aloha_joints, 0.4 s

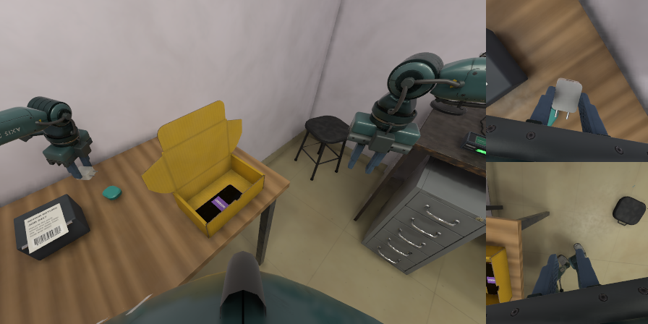R joints 120 56 -122 107 -76 79 -110, 442 -282 202, 1 0 -100, -42 -91 -1, 28. L joints 85 56 -99 62 -99 78 -84, 537 506 89, 2 21 -98, 100 -6 1, 37. Torso joints 401. Base. Head 0 44. Camera 111 -1 532, 72 0 -69, 0 -100 0
[1.484, 0.976, -1.720, 1.087, -1.728, 1.360, -1.474, 0.34, 2.098, 0.979, -2.133, 1.865, -1.328, 1.379, -1.925, 0.26, 0.401, 0.000, 0.000, 0.000, 0.000, 0.768]

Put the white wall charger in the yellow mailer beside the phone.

[1.605, 1.125, -1.753, 1.586, -1.761, 1.484, -1.260, 0.25, 2.121, 1.009, -2.163, 1.853, -1.330, 1.383, -1.970, 0.26, 0.400, 0.000, 0.000, 0.000, -0.001, 0.768]
